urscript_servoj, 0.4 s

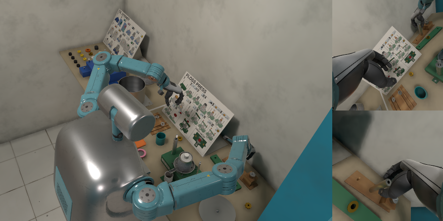R joints 103 15 -111 53 76 -47 49, 728 -148 109, 0 0 -100, 100 0 0, 34, tips 15 21 124, 24 71 126, 6 71 125. L joints 120 59 -90 120 78 -76 54, 507 216 288, 0 -1 -100, -98 19 0, 34, tips 15 -22 125, 24 -71 125, 6 -71 125. Torso joints 233. Base. Camera -200 -653 1264, 45 58 -68, 84 -53 10
servoj([1.7944, 0.2697, -1.9304, 0.9195, 1.3223, -0.8268, 0.8567]) # right
rq_move(164) # right
set_thumb([0.015, 0.021, 0.124]) # right
set_index([0.024, 0.071, 0.126]) # right
set_middle([0.006, 0.071, 0.125]) # right
servoj([2.1019, 1.0244, -1.5691, 2.1012, 1.3664, -1.3287, 0.9341]) # left
rq_move(165) # left
set_thumb([0.015, -0.022, 0.125]) # left
set_index([0.024, -0.071, 0.125]) # left
set_middle([0.006, -0.071, 0.125]) # left
set_torso([0.233])
set_base([0.000, 0.000, 0.0000])

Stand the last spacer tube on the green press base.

rq_move(204) # right
set_thumb([0.015, 0.029, 0.125]) # right
set_index([0.024, 0.061, 0.126]) # right
set_middle([0.006, 0.063, 0.125]) # right
rq_move(164) # left
set_thumb([0.016, -0.022, 0.125]) # left
